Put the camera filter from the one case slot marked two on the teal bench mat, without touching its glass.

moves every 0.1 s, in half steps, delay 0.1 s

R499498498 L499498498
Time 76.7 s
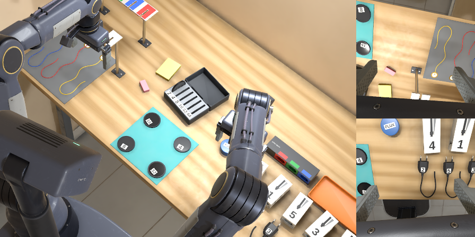C559 R562853437500600500580500439110e545765366 L460844506500600500420500561110e420762442

L511500499500492500500
L527504500500480500493
L546510502500470500500
L561514505500466500486
L573520508500464500500
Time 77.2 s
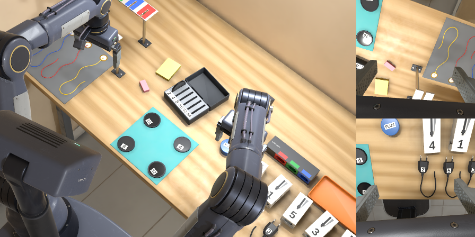C559 R562853438500600500580500439110e545765367 L469846507500600500410500544110e426764446

L582526508502464499479
L584528507502466499500
L586530506500464500493
L584534507500464500500
L580536509502466499494
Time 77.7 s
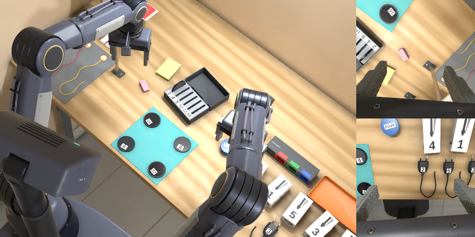C559 R562853438500600500580500439110e544765366 L492855509499600499401500511082e443771453

L580540509502464499500
L580544507502464499500
L579548505502464499500
L572548506502466499500
L571554507501466497500
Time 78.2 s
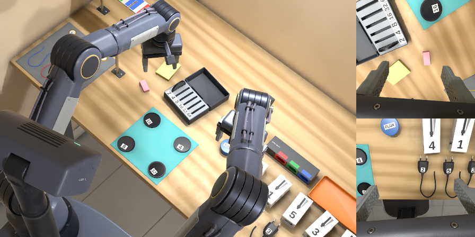C559 R562853437500600500580500439110e544765366 L512866512499600500402499480076e458782457

L566560507501464497497
L556562505500464500500
L542558504500466500500
L525552501502466499500
L510540502502470499500
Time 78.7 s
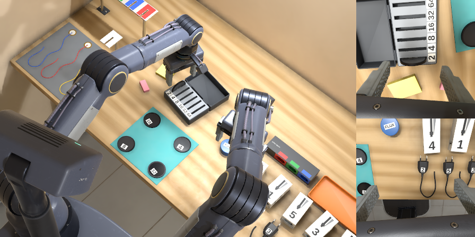C559 R562853437500600500580500439110e544765366 L527882513500600500414499449073e474800460

L502522499502480499500
hold
L499498498499498498500
hold
L499500498500500500490
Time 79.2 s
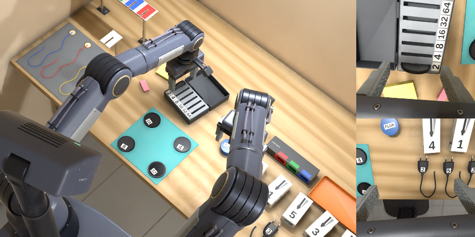C559 R562853437500600500580500439110e544765366 L528887514500600500421500439073e476803460

L497506499
L494518501
L492528502
L495532503
L496530502
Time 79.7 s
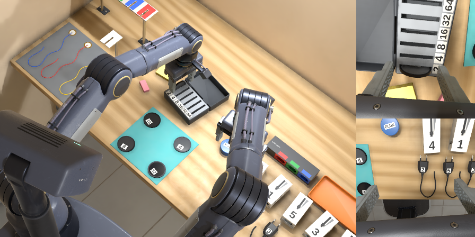C559 R562853437500600500580500439110e544765366 L527892514500600500421500439063e476806461

L497522499
L499514498
L499508498
L499504498
hold
